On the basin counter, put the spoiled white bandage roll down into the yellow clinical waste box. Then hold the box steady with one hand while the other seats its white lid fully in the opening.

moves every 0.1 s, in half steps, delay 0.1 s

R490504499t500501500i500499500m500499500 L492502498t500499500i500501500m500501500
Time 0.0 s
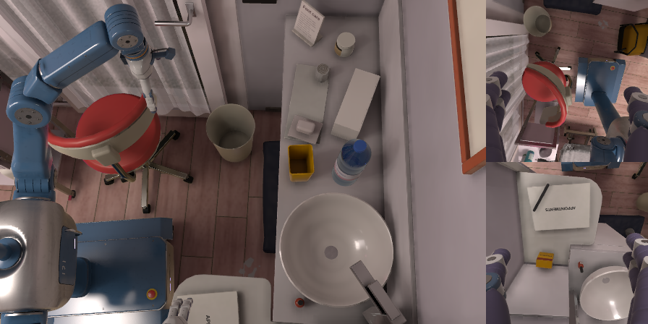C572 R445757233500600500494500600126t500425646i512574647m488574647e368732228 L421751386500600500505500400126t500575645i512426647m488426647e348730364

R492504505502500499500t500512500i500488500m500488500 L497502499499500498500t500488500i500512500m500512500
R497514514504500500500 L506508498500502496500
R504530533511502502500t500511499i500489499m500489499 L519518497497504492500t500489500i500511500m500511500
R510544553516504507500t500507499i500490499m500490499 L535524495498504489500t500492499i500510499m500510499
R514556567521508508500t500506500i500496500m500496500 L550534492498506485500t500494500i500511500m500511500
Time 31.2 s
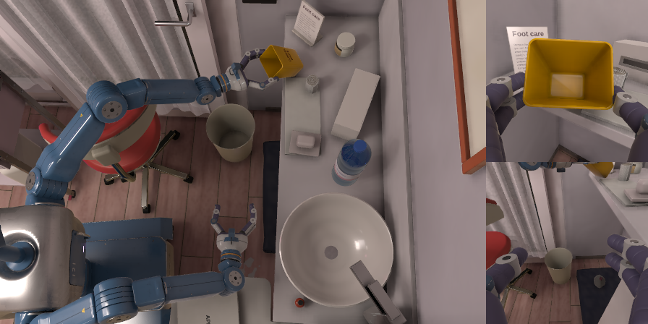C572 R466842321504531595600500495090t500446646i512553647m488553647e392780252 L494832440591510540540502408087t500554645i512450646m488451647e371785390

hold
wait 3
L494498499
L496498500
hold
hold
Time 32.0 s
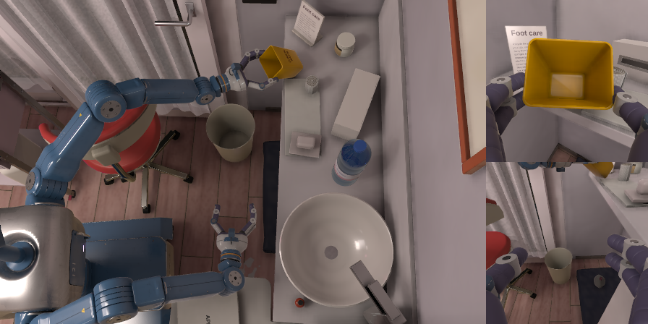C572 R466842321504531595600500495090t500446646i512553647m488553647e392780252 L494832440591510540540502408087t500554645i512450646m488451646e371785390

L500498507498506504500
L504496514496512505500
L506498517494514506500
L502500515495510508500
L497496507
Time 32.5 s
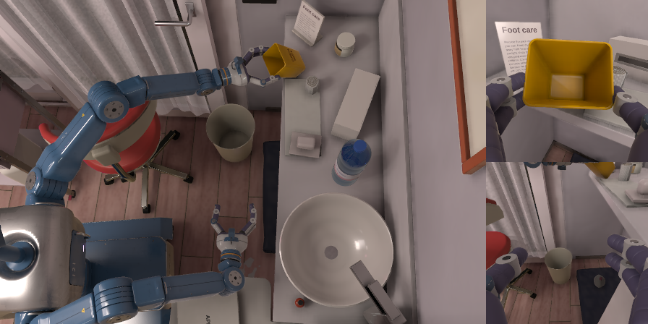C572 R466842321504531595600500495090t500446646i512553647m488553647e392780252 L497832443594514532532500405087t500554645i512450646m488451646e372788391

L490496495501502502500
L483496485503502501500
L478496481502500503500
L475494476500502504500
L472494470
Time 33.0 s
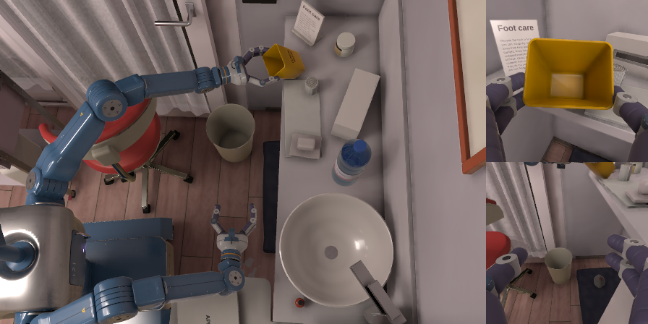C572 R466842321504531595600500495090t500446646i512553647m488553647e392780252 L495832441594517530530502405087t500554645i512450646m488451646e370786392

L470494472499504503500
L472494470
L472494470499504503500
L474494469499504503500
L475494471498504504500
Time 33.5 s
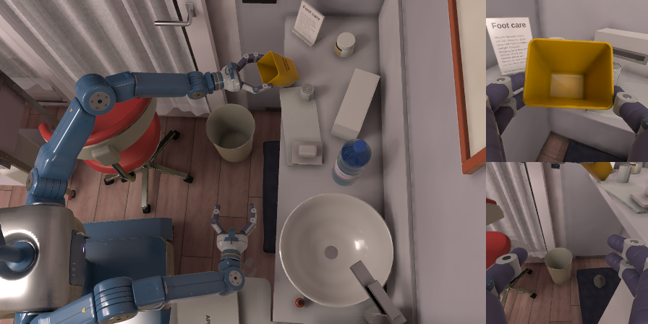C572 R466842321504531595600500495090t500446646i512553647m488553647e392780252 L491831434594519527527502404087t500554645i512450646m488451646e364781394

L476494470
L477494472499502503500
L478494473499502503500
L481494481499502503500
L486494490499502503500
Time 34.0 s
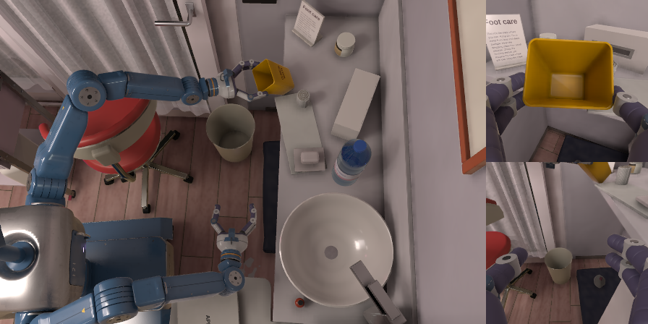C572 R466842321504531595600500495090t500446646i512553647m488553647e392780252 L487831427594522525525502403087t500554645i512450646m488451646e359777396

L490496495
hold
hold
hold
hold
hold
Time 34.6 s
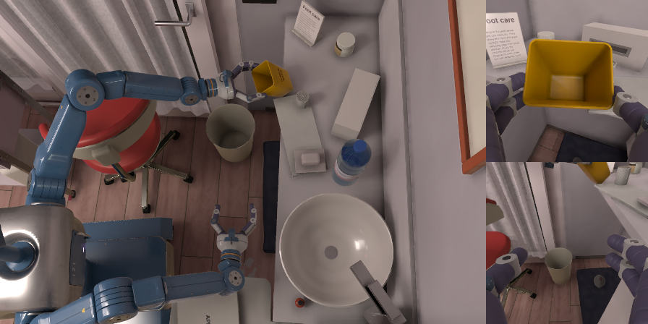C572 R466842321504531595600500495090t500446646i512553647m488553647e392780252 L486831427594523524524502403087t500554645i512450646m488451646e358777396

L490494499
hold
hold
hold
Rt500497500i500503500m500503500 L478492499500498500500
L464486499497496502500
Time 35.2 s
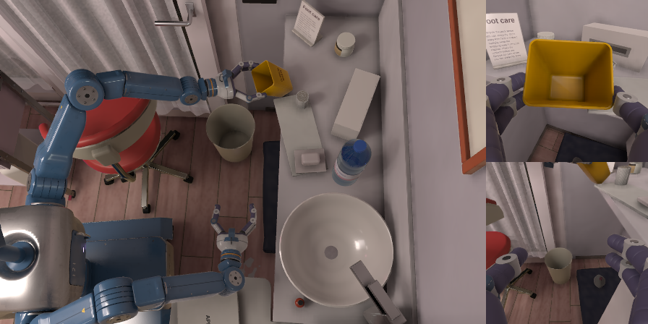C572 R466842321504531595600500495090t500446646i512553647m488553647e392780252 L486830427594523524524502403087t500554645i512450646m488451646e358777396

L451478493490490506500
L444472486481486512500
L450476470482490516500
L465484456486498519500
L476490451487504520500
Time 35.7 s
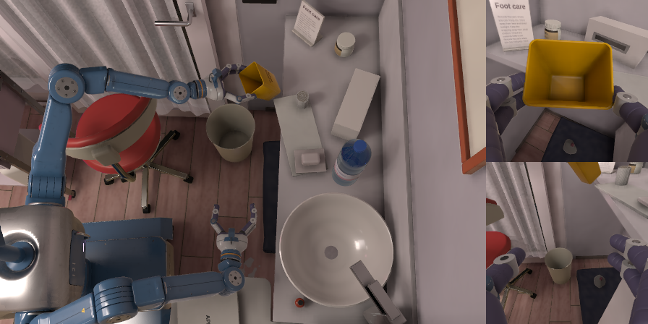C572 R466842321504531595600500496095t500443646i512555647m488555647e392780252 L476827422590535527532493405087t500554645i512450646m488451646e347773399

L480492442483510518500
L483494428479516511500
L485498420475518506500
L483502414471518502500
L479502411467518500500
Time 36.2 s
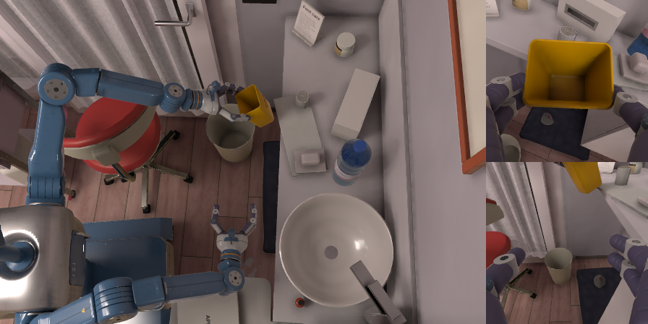C572 R466842321504531595600500495095t500443646i512555647m488555647e392780252 L473827399587549506520476405087t500554645i512450646m488451646e343766395

L476506406468520501500
L476512402469522503500
L474514403471520506500
L472516399474520512500
L471520398482522516500
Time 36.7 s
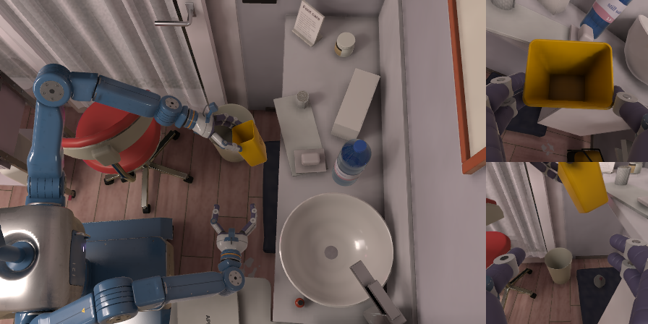C572 R466842321504531595600500495095t500443646i512555647m488555647e392780252 L467831372583550476505451413087t500554645i512450646m488451646e343762391

L471522402492524521500
L472518404502524525500
L475514412514520526500
L480506427522516524500
L486498436525514517500
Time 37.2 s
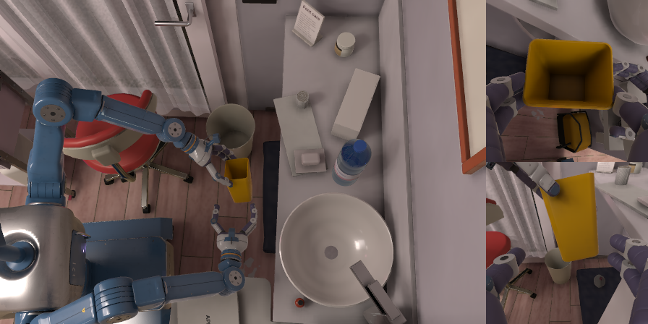C572 R466842321504531595600500495095t500443646i512555647m488555647e392780252 L462836349566566466499455411087t500554645i512450646m488451646e350753375

L489492445525512513500
L491488444520508509500
L492482434509504504500
L492480434
L494482449
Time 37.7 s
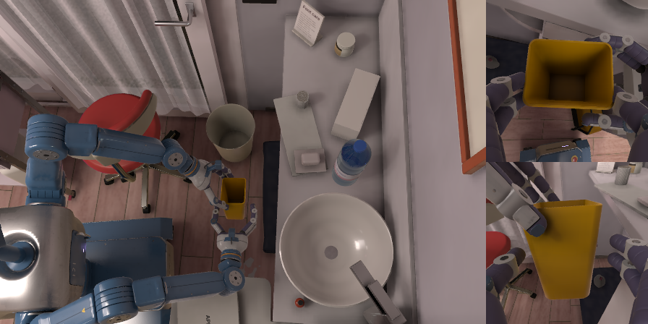C572 R466842321504531595600500495095t500443646i512555647m488555647e392780252 L460834332558577473496470405087t500554645i512450646m488451646e352745347

L495486470
hold
hold
hold
hold
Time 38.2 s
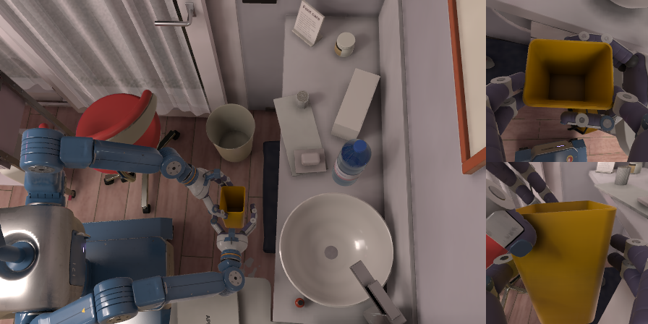C572 R466842321504531595600500495095t500443646i512555647m488555647e392780252 L459832327558577473496469405087t500554645i512450646m488451646e351744338

Rt500506500i500495500m500495500
L496498498
Ri500495500m500495500
Ri500495500m500495500
Ri500495500m500495500
Rt500501500i500495500m500495500
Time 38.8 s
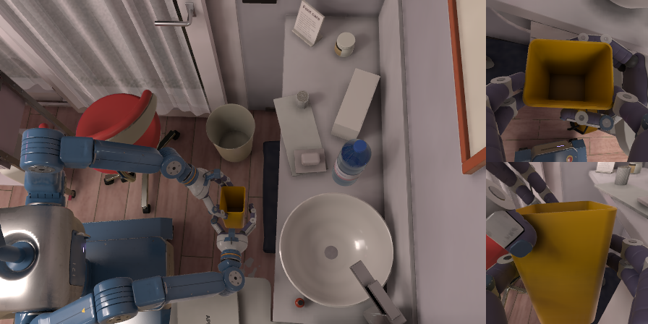C572 R466842321504531595600500495084t500449646i512549647m488549647e392780252 L459832327558577473496469405087t500554645i512450646m488451646e351744338

Rt500503500i500495500m500495500
Rt500504500i500495500m500495500
Ri500495500m500495500
Rt500504500i500495500m500495500
Ri500495500m500495500
